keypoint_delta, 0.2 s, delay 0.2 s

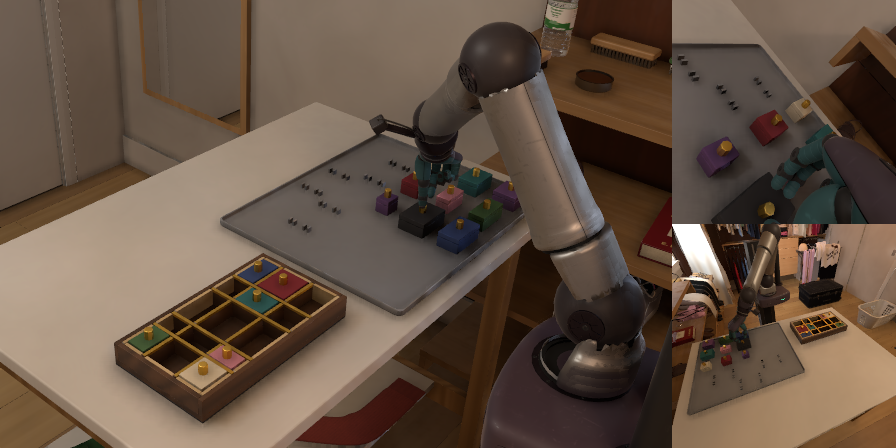R 217 806 1411, 0 100 0, 27 0 96, 27, tips 15 26 125, 24 68 126, 7 68 126, -10 41 66, -21 39 59. Base. Camera 880, 3 53 85, 100 -6 0

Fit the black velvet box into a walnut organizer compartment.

R499518500505501518495501482t500510500i500490500m499490500r500500499l500500500 B500500500
